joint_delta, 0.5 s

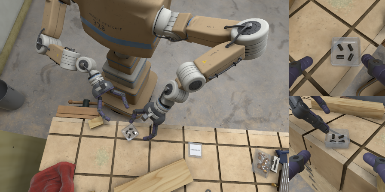R joints 61 -2 -64 95 -32 -42 159, 433 198 52, 46 81 -36, 87 -49 0, 80, tips 0 -48 146, 0 48 146. L joints -21 126 21 125 -29 0 -145, 463 314 62, 58 -28 -76, -44 -90 0, 74, tips 0 45 146, 0 -45 147. Torso joints 401. Camera 567 340 733, -35 -9 -93, -41 91 6

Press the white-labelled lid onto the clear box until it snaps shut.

R506435462357591560426501t500500501i500500500 L759364336538310463549501t500500500i500500500
